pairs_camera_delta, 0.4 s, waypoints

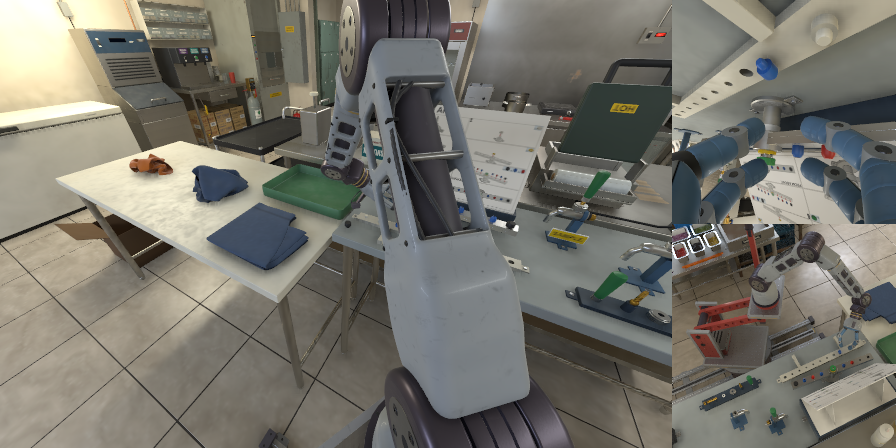R 200 -71 782, 78 39 49, -28 -47 83, 27, tips 18 -22 147, 18 21 147, -18 21 146, -18 -21 147. Base. Head -31 37. Camera 1388, 0 -80 -60

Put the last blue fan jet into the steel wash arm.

position x=-4 y=+0 z=+3 rotation rx=+18.2 ry=+10.8 rz=+25.4 grip=+1 thumb thumb_x=+0 thumb_y=+0 thumb_z=+0 index index_x=+0 index_y=+1 index_z=+0 middle middle_x=+0 middle_y=+0 middle_z=+0 ring ring_x=+0 ring_y=-1 ring_z=+0 | base forward=+0 left=+0 turn_left=+0.0 | head pan=+0.4 tilt=+0.1
